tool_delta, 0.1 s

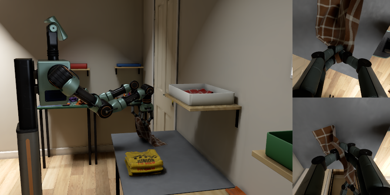R 6 485 1693, 0 99 14, -97 3 -25, 0, tips 0 -2 145, 12 4 146, -12 3 147. L -61 485 1855, 13 97 -21, -84 0 -54, 0, tips 0 0 143, 12 -4 147, -12 -4 147. Base. Camera 1413, 0 18 98, 100 -1 0

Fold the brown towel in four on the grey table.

R500499501500500500500t500525483i500481490m500478488 L500499501500500500500t500478486i500520489m500521488 B495500500
